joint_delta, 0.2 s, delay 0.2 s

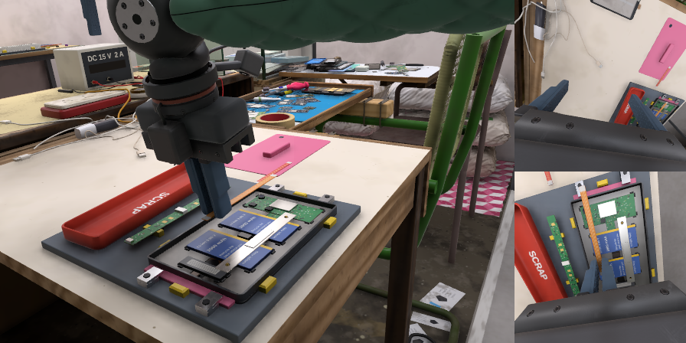R joints 92 21 -93 122 80 -90 108, 575 89 52, 18 -3 -98, -11 -99 1, 8. L joints 108 59 -95 98 100 -99 40, 777 399 234, 0 0 -100, 0 -100 0, 110. Torso joints 458. Camera 239 -161 253, 80 46 -37, 48 -88 -6

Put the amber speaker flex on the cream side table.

R492470502374493516405492 L496502499503497504501500 T507
